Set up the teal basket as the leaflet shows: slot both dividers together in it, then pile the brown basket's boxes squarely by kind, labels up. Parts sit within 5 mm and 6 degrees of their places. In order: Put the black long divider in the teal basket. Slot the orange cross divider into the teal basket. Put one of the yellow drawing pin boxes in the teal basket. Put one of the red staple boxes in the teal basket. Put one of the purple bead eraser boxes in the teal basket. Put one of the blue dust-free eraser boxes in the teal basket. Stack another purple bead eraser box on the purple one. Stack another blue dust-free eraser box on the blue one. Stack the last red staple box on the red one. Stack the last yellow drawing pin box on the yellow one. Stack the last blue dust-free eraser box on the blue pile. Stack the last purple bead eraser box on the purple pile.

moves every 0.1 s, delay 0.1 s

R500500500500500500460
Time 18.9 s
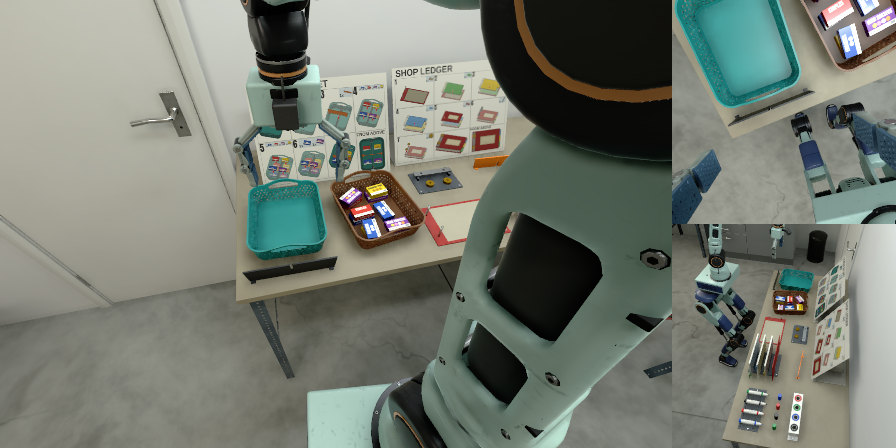C549 R477585352501600500600499509138e519501276

R500503500500496500460
R499508499500489500460
R498514498500481500460
R498520498500473500460
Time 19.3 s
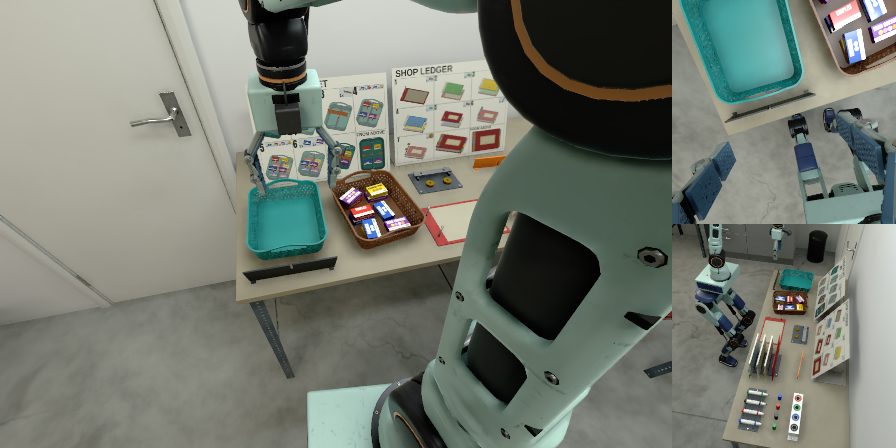C549 R477588351501600500598499520105e519502276

R498523497500469500460
R497524497500467500460
R497524497500466500461
R497524497501467500500
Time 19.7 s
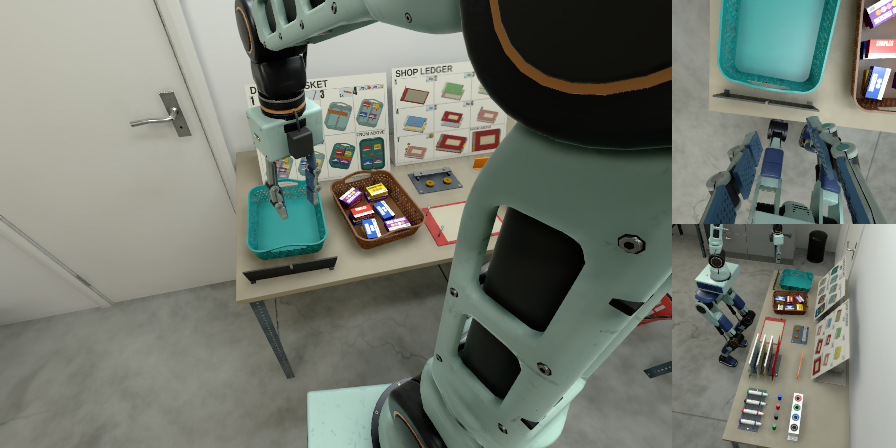C549 R475598350501600499578500563047e518502277

R497524497501467501500
R497523497500466500500
R498524498500466500500
R498525498500466500500
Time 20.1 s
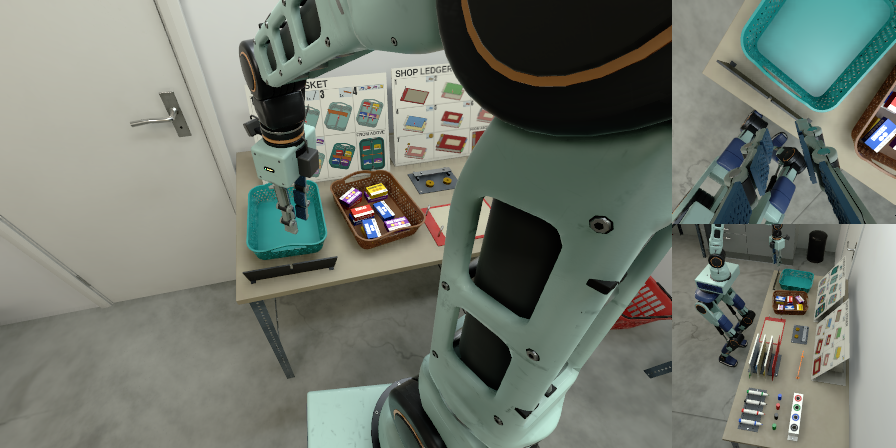C549 R474608349501600500537500593030e517502280

R498525497501468500500
R497526497501469500500
R497524498500475500500
R499520499500484500500
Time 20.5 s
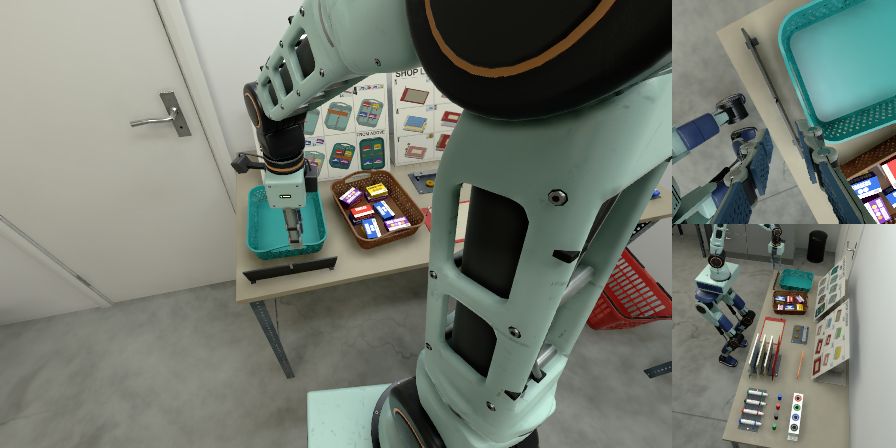C549 R473619348500600500491500600029e515503284

R500513499500492501500
R500505499500497501500
hold
hold
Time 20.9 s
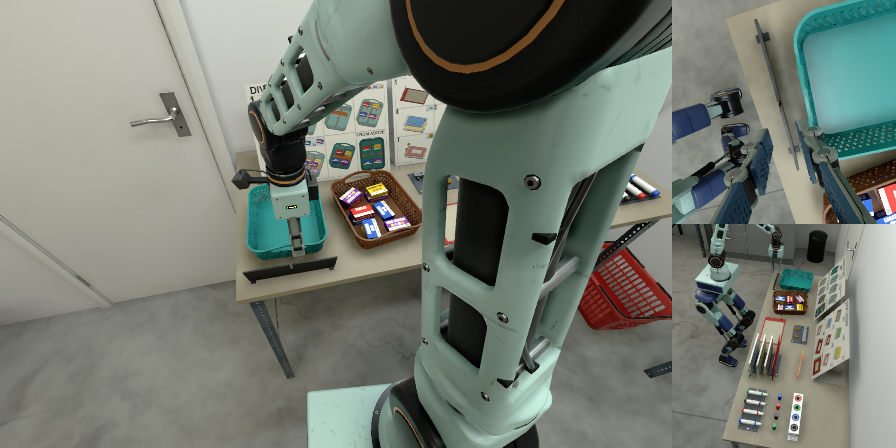C549 R473624347500600500479500598030e514504287

R489509498500500500484
R479520496
R475530495500501499500
R477534495
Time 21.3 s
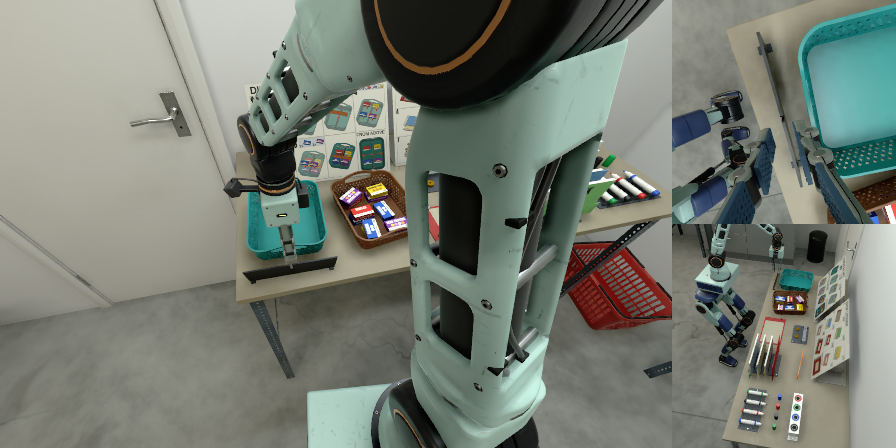C549 R467630346500600500479500598018e511506290

R485529496
R495521499
R501516500
R501514500
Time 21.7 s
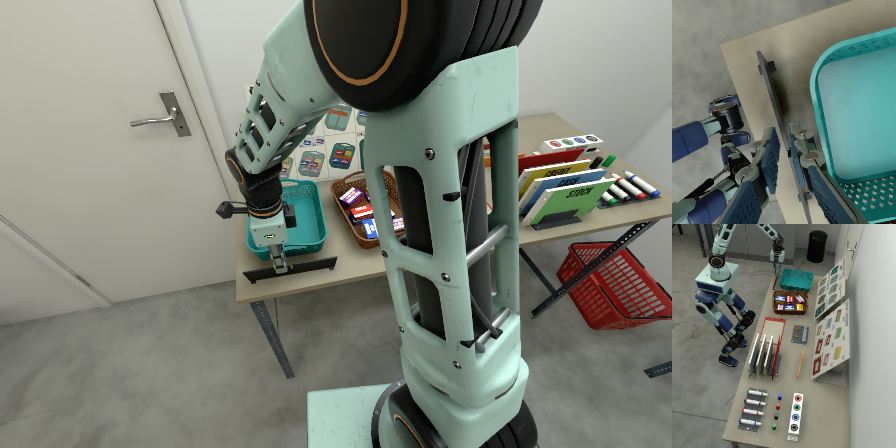C549 R462642345501600500480501598014e505510298

R500509500
hold
hold
hold
R500500500500500500486
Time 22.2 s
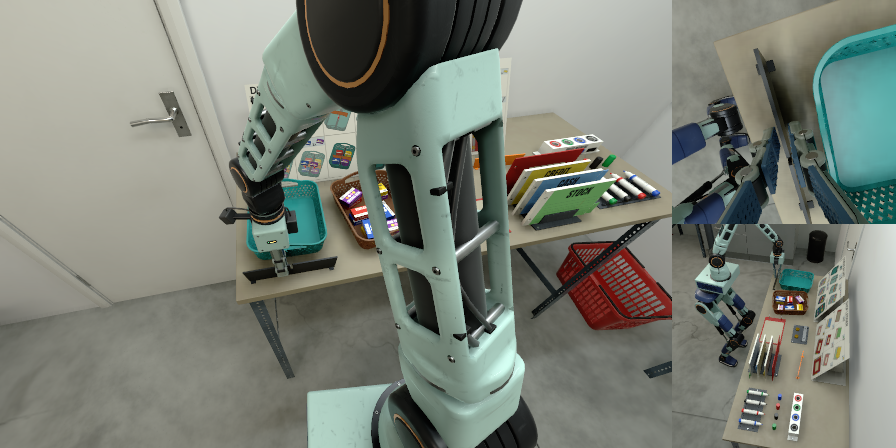C549 R462645345500600500480500598013e503511300

hold
hold
hold
hold
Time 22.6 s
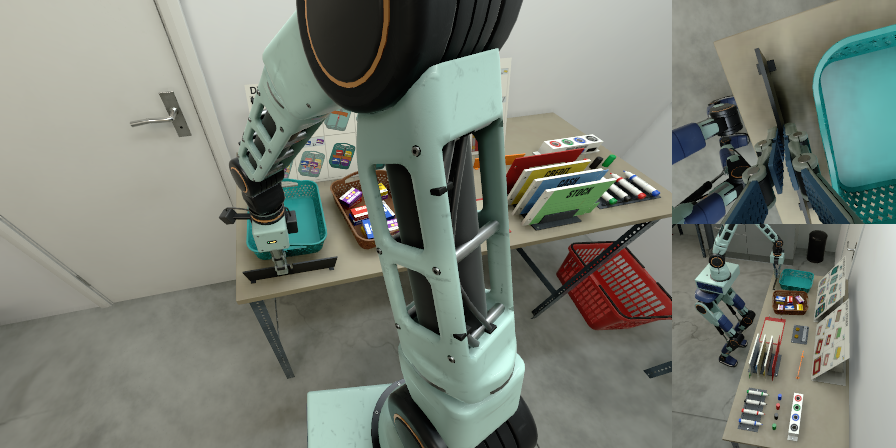C549 R462645345500600500480500598003e503511300

hold
R500493500
R500482500
R500468500
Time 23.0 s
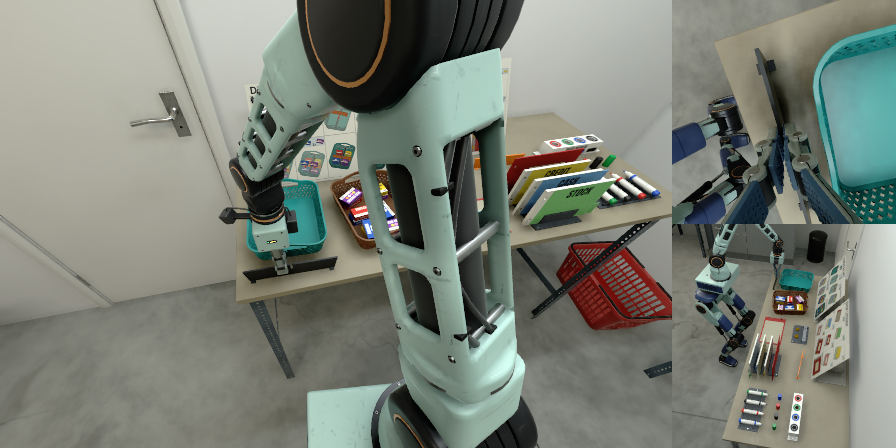C549 R462644345500600500480500598002e504511299

R500457500
R500456500
R500467499
R500480500
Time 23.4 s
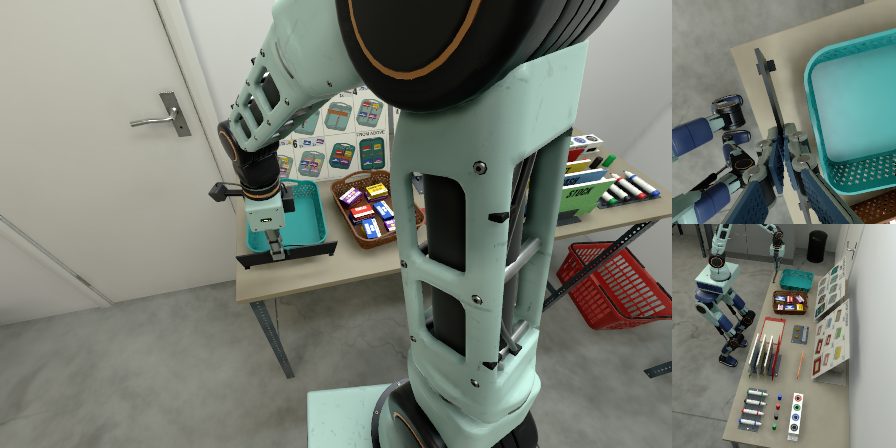C549 R462627345500600500480500598002e509506291

R500491500
hold
hold
R500501500
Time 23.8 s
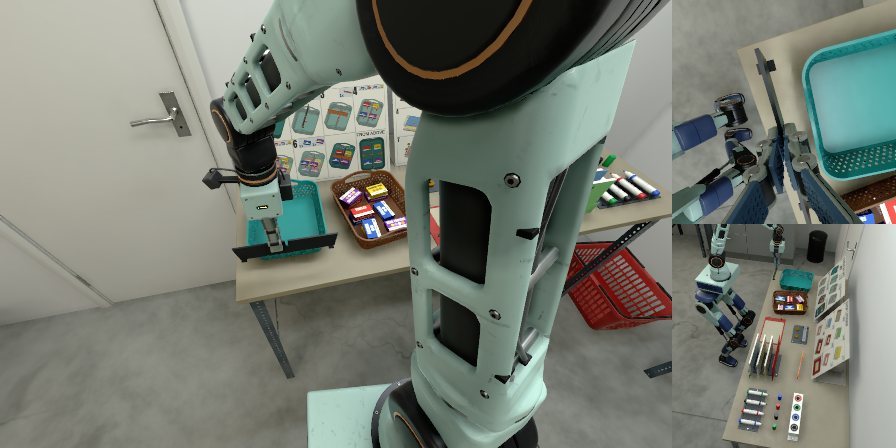C549 R462622345500600500480500598002e511505288

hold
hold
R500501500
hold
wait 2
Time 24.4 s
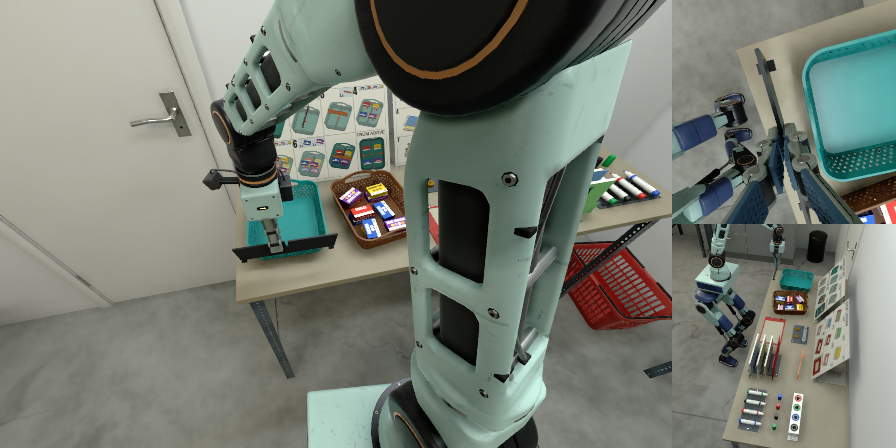C549 R462622345500600500480500598002e511505288

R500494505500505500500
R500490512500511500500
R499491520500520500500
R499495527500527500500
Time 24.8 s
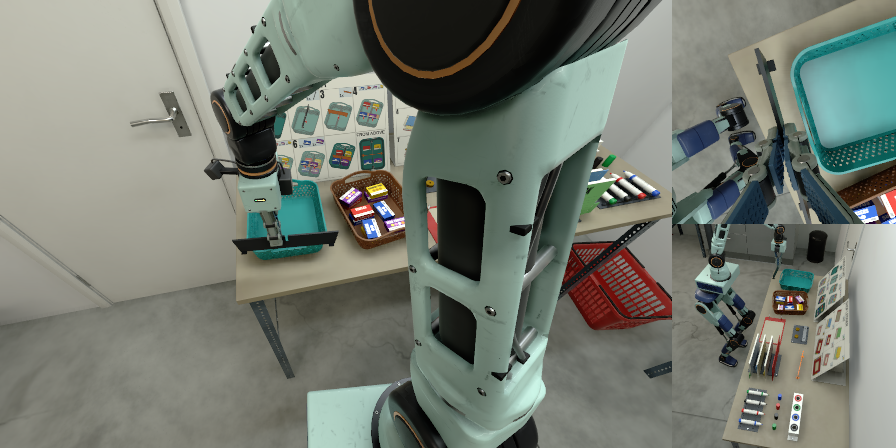C549 R462620348500600500492500600002e510505289

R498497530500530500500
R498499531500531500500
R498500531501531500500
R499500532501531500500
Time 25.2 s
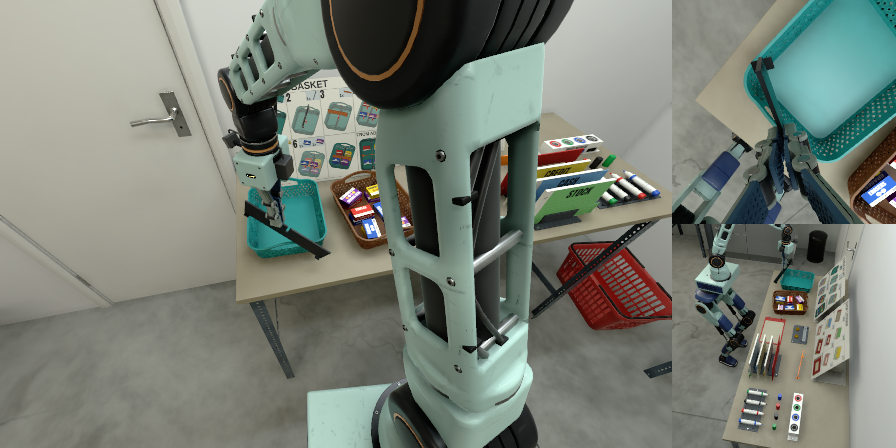C549 R461619361501600499537501593003e507509296

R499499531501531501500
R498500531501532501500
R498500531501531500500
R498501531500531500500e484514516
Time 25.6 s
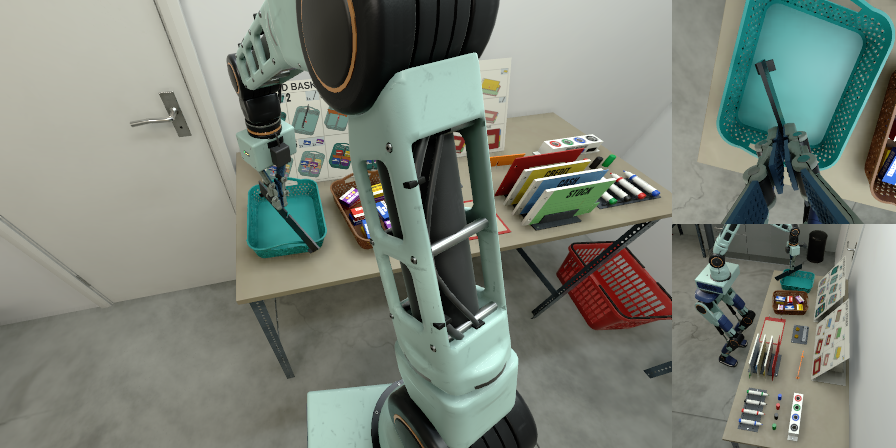C549 R461619375500600500576500566002e502513304

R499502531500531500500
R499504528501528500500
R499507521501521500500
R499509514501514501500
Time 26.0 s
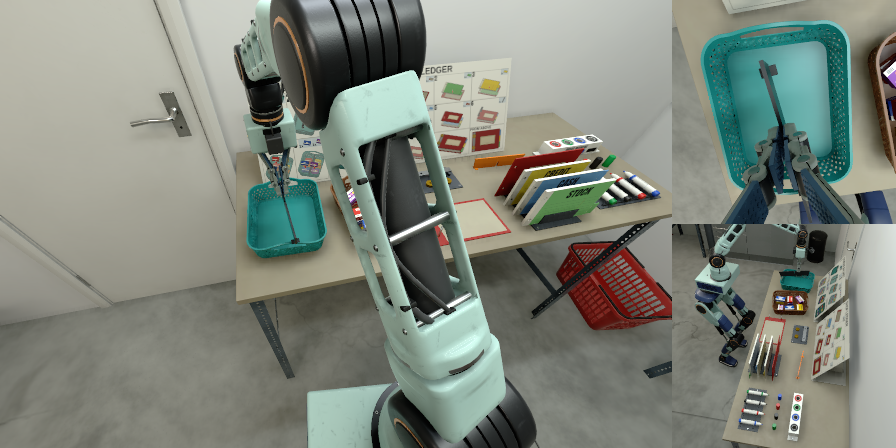C549 R460620387500600499596500527002e496520311

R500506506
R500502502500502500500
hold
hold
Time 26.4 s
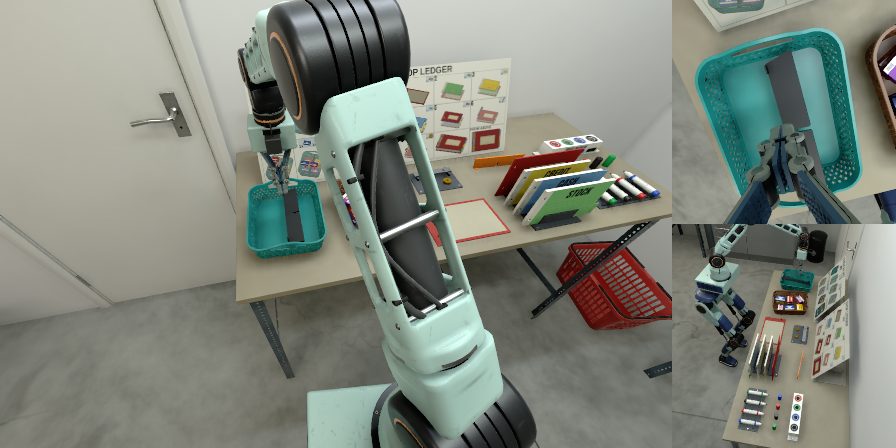C549 R460622390500600499598500518000e494523314

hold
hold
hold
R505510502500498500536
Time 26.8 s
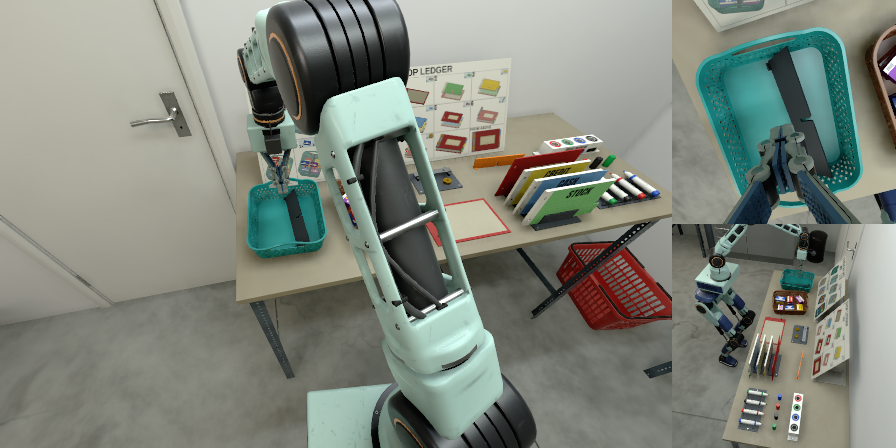C549 R460622390500600499598500519000e494523314

R510521504500496500500
R514533506500494500500
R513538506501494500500
R509534505501496500500
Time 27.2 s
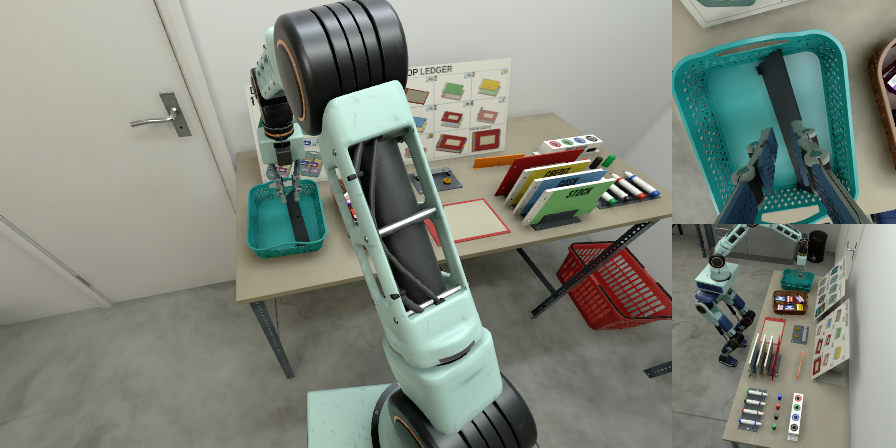C549 R464633392500600500597500525026e495525317

R504527502
R502520500
R500514500
R498507499
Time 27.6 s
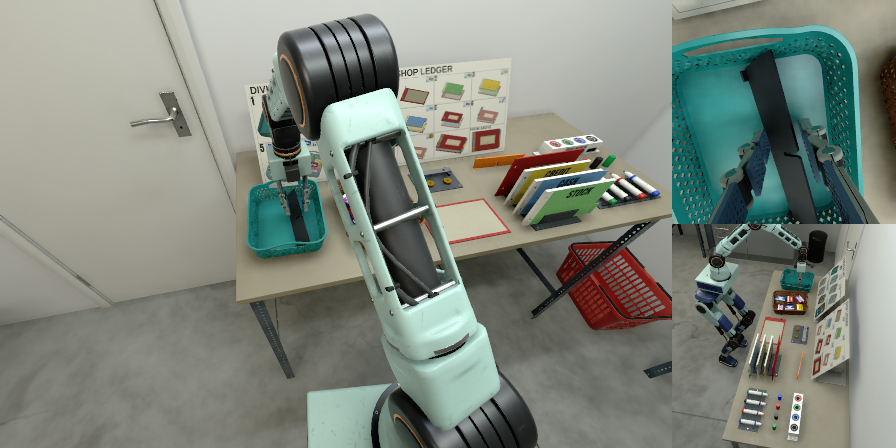C549 R466644392500600500596500528036e494529321

R496502499
R494497499
R493495499
R493495498
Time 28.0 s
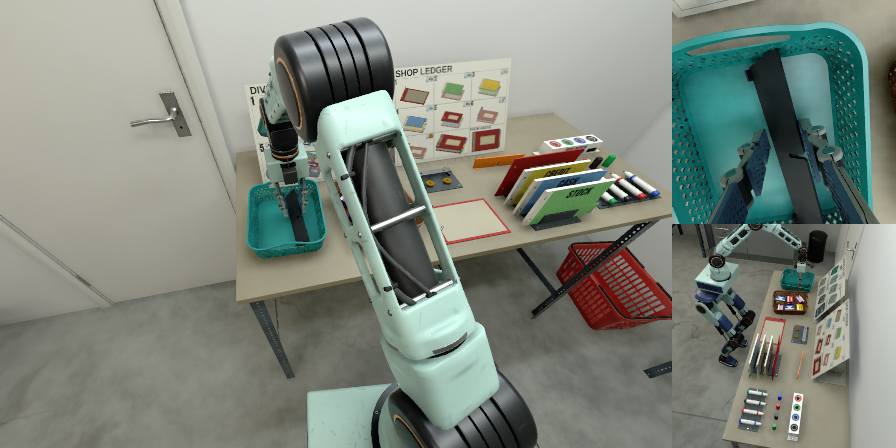C549 R464644392500600500596500528036e493530322

R493495498
R493496499
R493497499
R493498499
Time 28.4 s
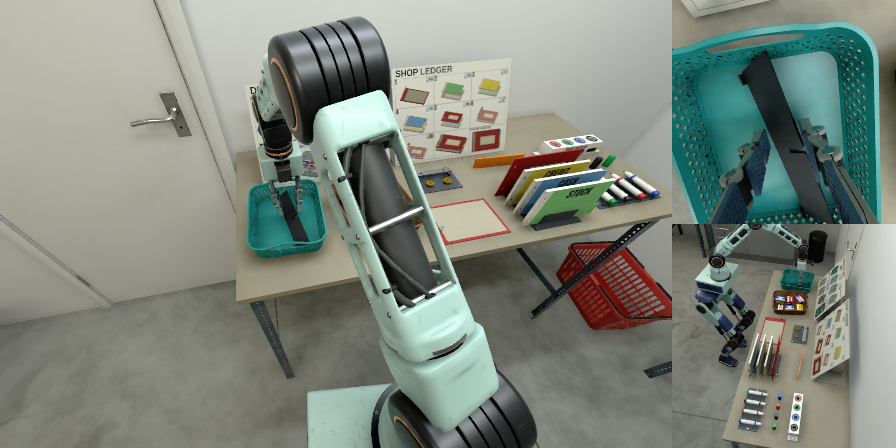C549 R461642392500600500596500528036e492530321

R493498499
hold
hold
hold
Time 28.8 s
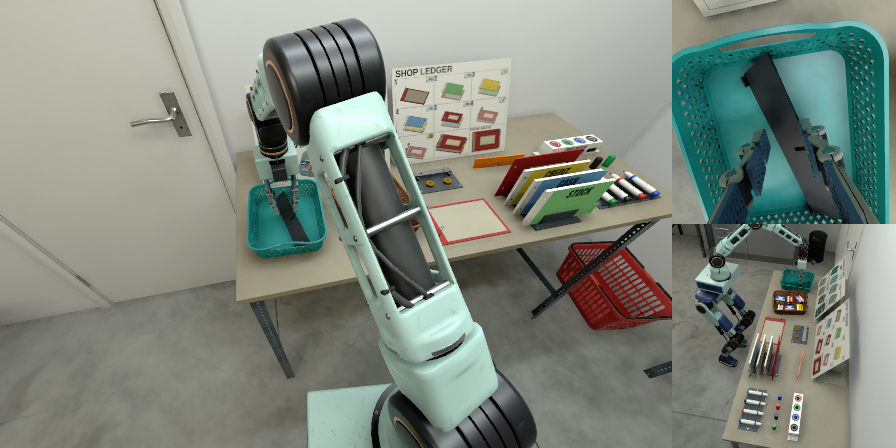C549 R459642391500600500596500528036e491530321

R502496501498498505504
R504492502495497511500
R507490503494497515500
R507492503493497516500
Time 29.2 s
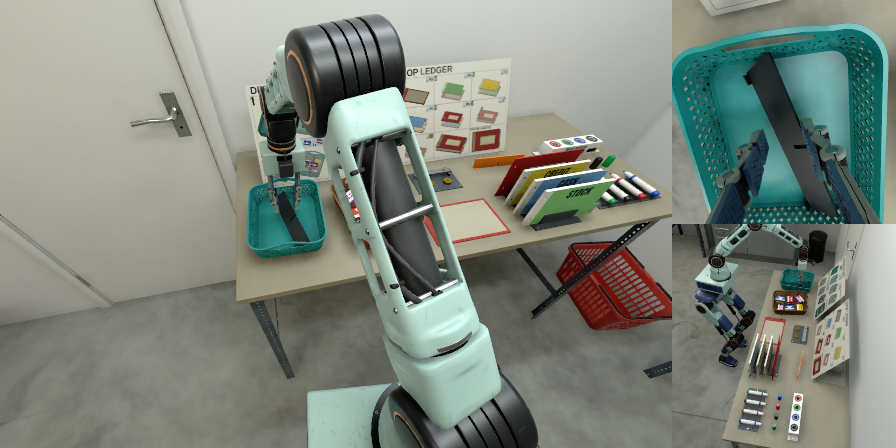C549 R460640392490599495595511530040e496529322

R507495503493496517500
R507498504493496517500
R507499503493496517500
R507500503493496518500
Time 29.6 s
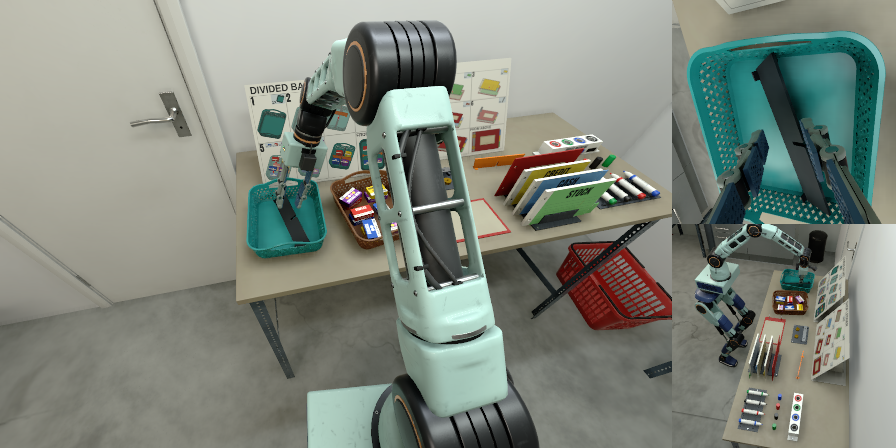C549 R463637393466593484587537533040e509531329

R507501503494496517500
R507502503494497517500
R504505502495498514500
R502509500496498510500
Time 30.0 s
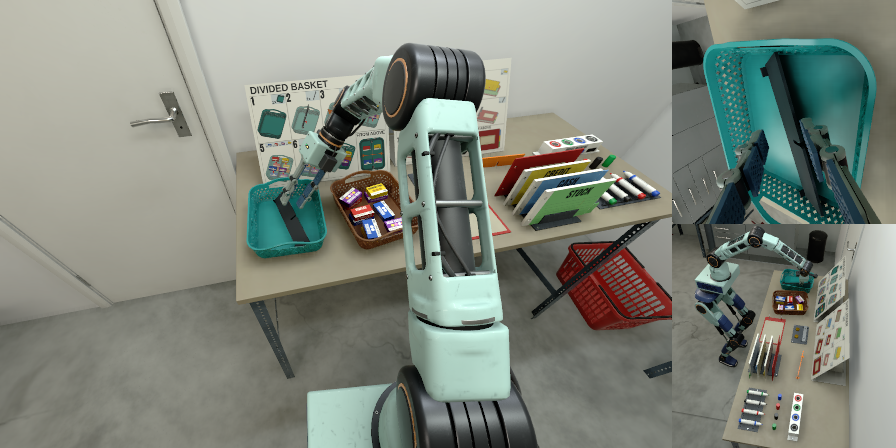C549 R466638394445579474573561532040e521539337

hold
R500502500
R500500500
hold
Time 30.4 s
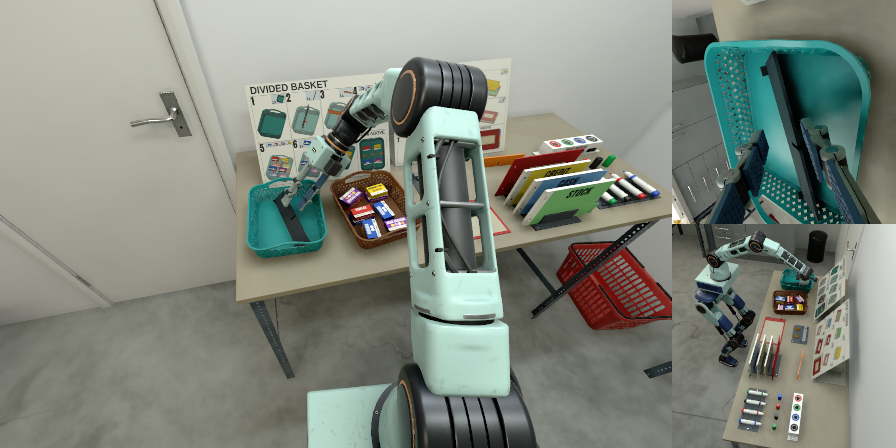C549 R466640394441575471568566532040e525544340

R499501500
R496504498
R493507497
R492508496
